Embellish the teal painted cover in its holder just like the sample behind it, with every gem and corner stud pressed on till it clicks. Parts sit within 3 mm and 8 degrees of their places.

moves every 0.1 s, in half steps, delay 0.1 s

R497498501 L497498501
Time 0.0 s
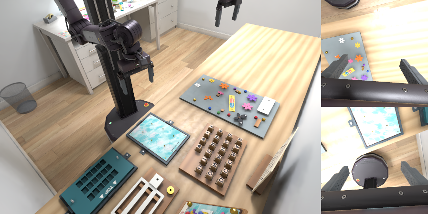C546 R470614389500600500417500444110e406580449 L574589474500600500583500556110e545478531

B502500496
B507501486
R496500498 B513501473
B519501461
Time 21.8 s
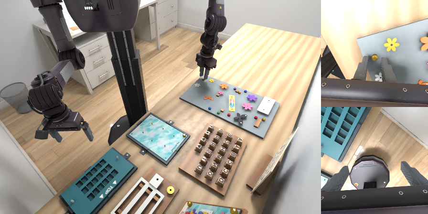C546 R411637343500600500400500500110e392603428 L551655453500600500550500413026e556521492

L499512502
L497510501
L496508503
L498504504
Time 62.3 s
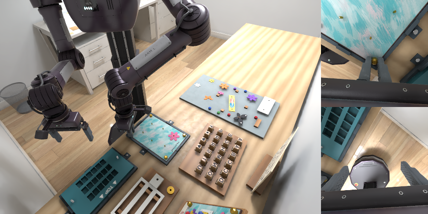C546 R411637343500600500400500500110e392603429 L459658363500600500485500401013e520554384

hold
hold
hold
hold
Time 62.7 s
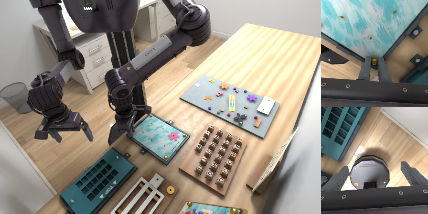C546 R411637343500600500400500500110e392603429 L459658363500600500485500401022e520554384

L500494500
L499476502
L506458505
L533448515
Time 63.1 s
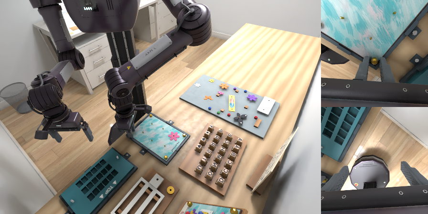C546 R411637343500600500400500500110e392603429 L459655363499600500485500401022e522552385

L564448524500500500535e562464523
L594462532e583462540
L612482539500502500500
L620494541
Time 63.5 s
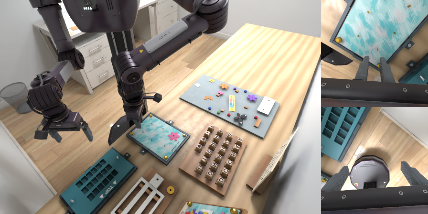C546 R411637343500600500400500500110e392603429 L475646368500600500485500401022e541544394

L620498541
L620498541
L620498543
L618498542
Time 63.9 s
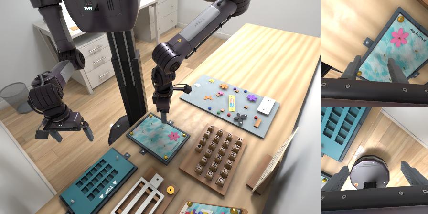C546 R412637343500600500400500500110e392603429 L503645377499600500485500401057e559540416

L618500542
L618500542
L620500541
L620498541
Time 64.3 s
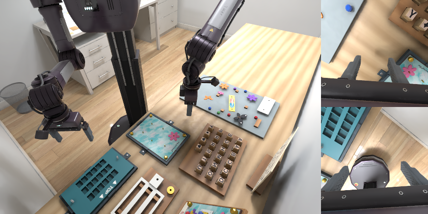C546 R411637343500600500400500500110e392603429 L530645386499600500485500401057e568536440

L619498540
L619498540
L497498501
hold
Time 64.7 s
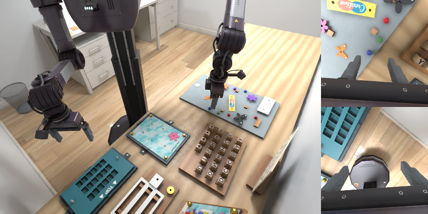C546 R412637343499600500400499500110e392603429 L554645394500600500486500401057e569534451

hold
hold
hold
L504498506
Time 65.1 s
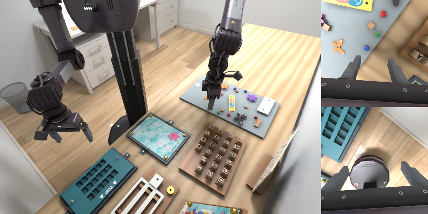C546 R411638343500600500400500500110e392603429 L546645391500600500485500401057e569534449

R498498499496500500500 L520498510
R496500494492500503500 L537498515
R497500492492500503500 L562498523
R499498493490500502500 L586498530
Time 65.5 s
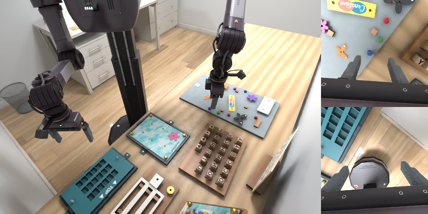C546 R411638342498600496400498500110e390603429 L553645394500600500485500401057e569533454

R499498493490500502500 L604498537
R498498495492500503500 L613500542
R498498495492500503500 L615500543e498500521
R497500492490500502500 L611498538
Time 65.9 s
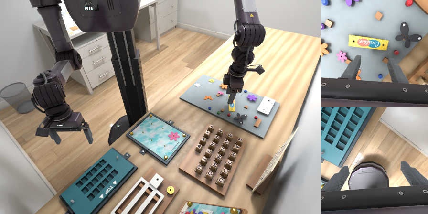C546 R411637340496599490400496501110e387604429 L577646402499600500485500401057e568531461

R497500492490500502500 L601500536
R496498494492500503500 L589504532
R499500497495500502500 L570512526
L551520519
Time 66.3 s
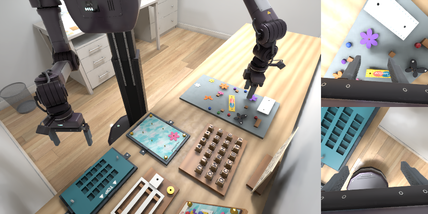C546 R411637338494598483400494501110e384605430 L599647409499600500485500401057e568532459

L528524512
L506524505
L498514504
R496498503
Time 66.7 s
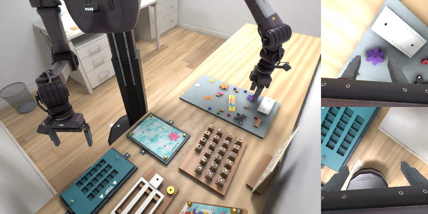C546 R412637338494598483400494501110e384605430 L604652411499600500485500401057e569533456

hold
hold
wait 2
L497498501
R496498503 L496498500
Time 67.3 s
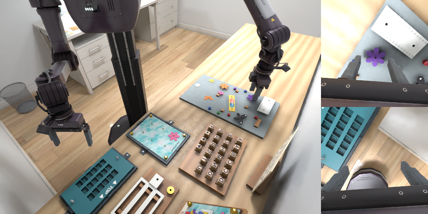C546 R411637338494598483400494501110e384605430 L604652411500600500485500401057e569533456

hold
R496498503 L496496503
hold
hold
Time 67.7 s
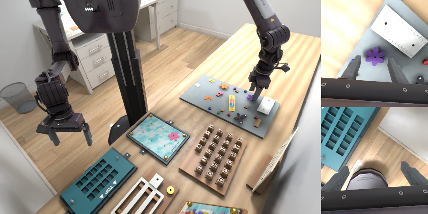C546 R411637338494598483400494501110e384605430 L604652411500600500485500401057e569533456

L497504501
L498512499500502500500
L500516500
L499518502
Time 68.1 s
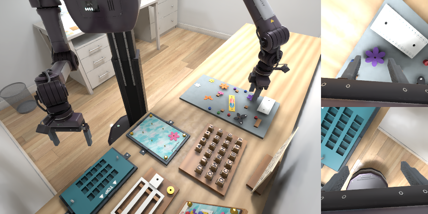C546 R411637338494598483400494501110e384605430 L604654411499600500484500401057e569534454

L496512503
L497506501
hold
hold
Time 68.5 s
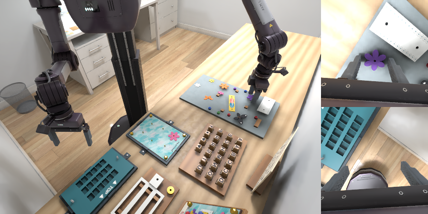C546 R411637338494598483400494501110e384605430 L604657411499600500484500401057e569535452

L498498504498500499483
hold
hold
L497496501
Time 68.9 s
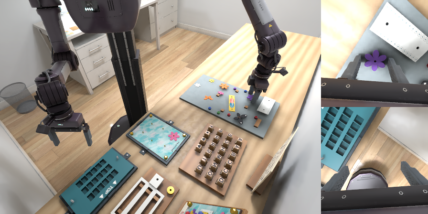C546 R411637338494598483400494501110e384605430 L604657411500600499484499401057e569534453

hold
hold
hold
L499498502500500500495
hold
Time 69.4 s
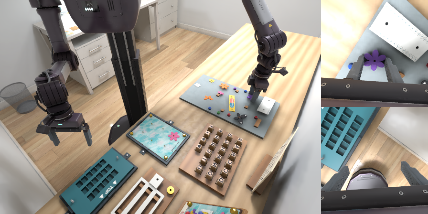C546 R411637338494598483400494501110e384605430 L604657411500600499484499401043e569534453

hold
L496478503
L491458500
L465450494
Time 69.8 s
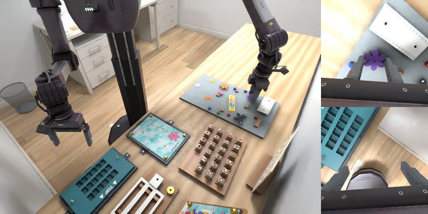C546 R411637338494598483400494501110e384605430 L603653410500600499484499401043e569533456

L436452485
L410466479e497498528
L391482472e500504513
L384492468500498500500e502506496
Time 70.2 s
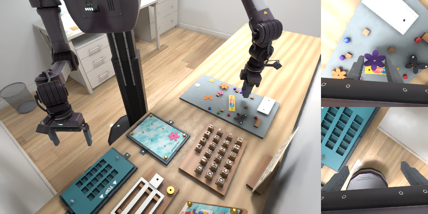C546 R411637338494598483400494501110e383604430 L585646405500600499484499401043e568531463

L381496469e502508483
L381498469
L383498470
L382498471
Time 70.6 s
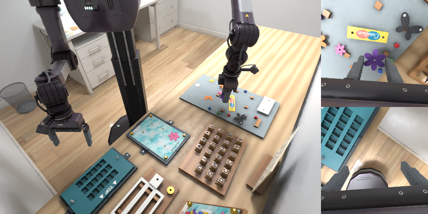C546 R411637338494598483400494501110e383604430 L559645398500600499485499401043e568532458

L382498471
L383498470
L383498470
L383498470
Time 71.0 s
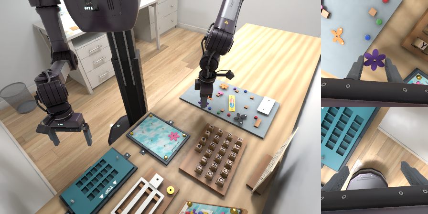C546 R411637338494598483400494501110e383604430 L533645391500600499485499401043e568536443

L381500469
L383498470502498501500e467520389
L383498470
L386498469
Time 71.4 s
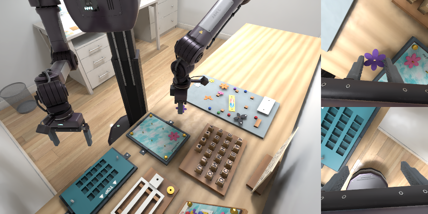C546 R411637338494598483400494501110e383604430 L507645383500600500486500401043e561541420

L390502473
L400508476
L416514480
L439524487e448522451
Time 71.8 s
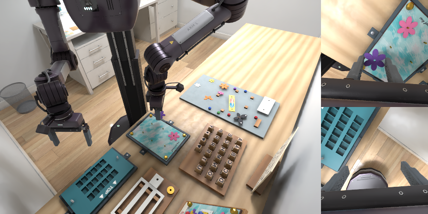C546 R411637338494598483400494501110e383604430 L485647378500600500486500401043e548547401

L462534492e463518468
L481532497
L495524502
L499514502
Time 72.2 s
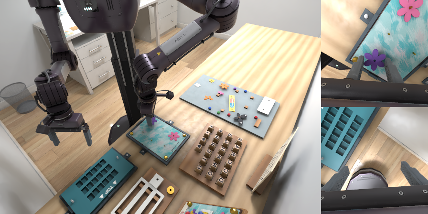C546 R411637338494598483400494501110e383604430 L480654376500600500486500401043e542550397

hold
hold
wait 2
L498500499
L497502496498500499500
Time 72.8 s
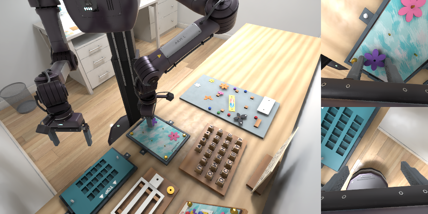C546 R411637338494598483400494501110e383604430 L480655376500600500486500401043e542551397

L498506499
L498508504
L498508504
L499508502
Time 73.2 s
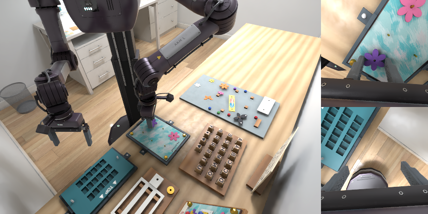C546 R411637338494598483400494501110e383604430 L480657376500600500486500401043e541552397

L499508502
L499506502
hold
hold
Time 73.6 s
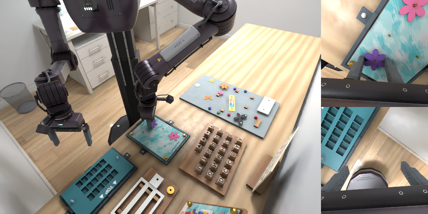C546 R411637338494598483400494501110e383604430 L480659376500600500486500401043e541552397

hold
L497498501500500500510
L497498501500500500509
hold
hold
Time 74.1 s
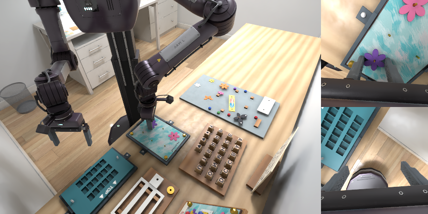C546 R411637338494598483400494501110e383604430 L480659376500600500486500401049e541552396

hold
hold
L501488503
L501466503
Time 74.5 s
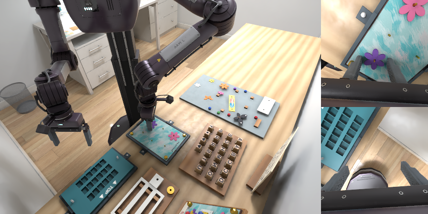C546 R411637338494598483400494501110e383604430 L480658376500600500486500401052e541552397

L516450513
L545444532
L574452549500500500504
L596472562
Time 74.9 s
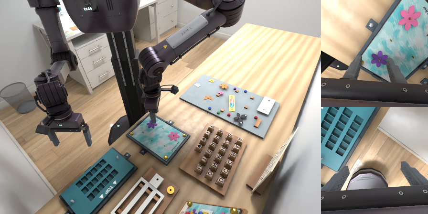C546 R411637338494598483400495501110e383604430 L489647382500600499486499401052e552546406

L607488568e573464609
L609498569
L607500568
L608500570501502498500
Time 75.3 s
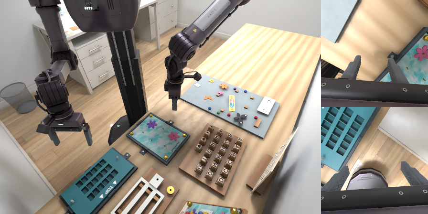C546 R411637338494598483400494501110e383604430 L514645396500600500486500401056e566538434

L608498570
L608498570
L609498569
L609500569e481468607
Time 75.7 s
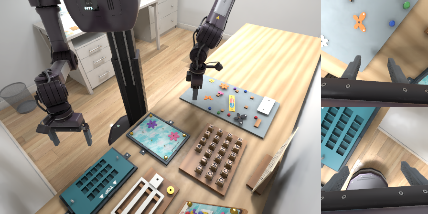C546 R411637339494598483400494501110e383604430 L538645412500600500485500401056e568530463

L609500569e476474591
L607498568e474474577
L600500564e478478556
L590504557
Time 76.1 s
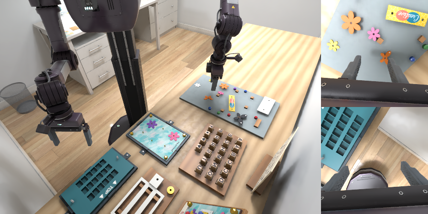C546 R411637338494598483400494501110e383604430 L562645426500600500485500401056e562524481

L577510548
L559516539
L535520524
L512524511
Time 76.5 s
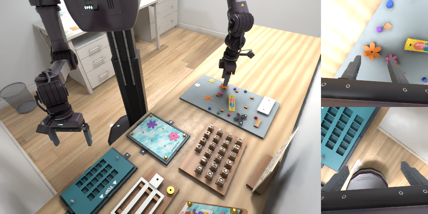C546 R411637338494598483400494501110e383603430 L576649435500600500485500401056e562523482

L501520503
L499508502
L499500502
hold
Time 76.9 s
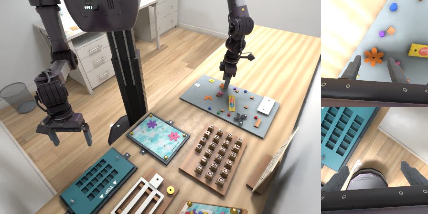C546 R411637338494598483400494501110e383603430 L576652435500600500485500401056e563524480

hold
L498504504500502500500
L497510505
L497512505e503510495
L497512501
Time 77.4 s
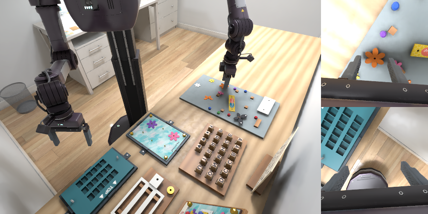C546 R411637338494598483400494501110e383604430 L576654435500600500484500401056e563525479

L497510501
L497510501
L499508502
L499504502
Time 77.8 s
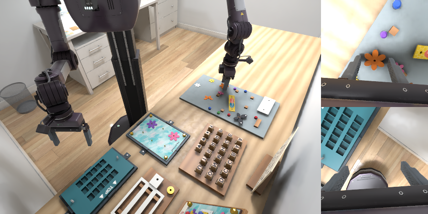C546 R411637338494598483400494501110e383604430 L576657435500600500484500401056e564526477

hold
hold
L497498501500500500484
hold
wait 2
